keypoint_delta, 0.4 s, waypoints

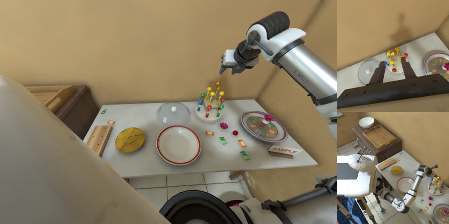R 268 220 495, 8 75 65, 99 -1 -12, 43. Base. Head 34 44. Camera 1332, 0 69 72, 100 0 0

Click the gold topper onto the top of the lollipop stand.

done
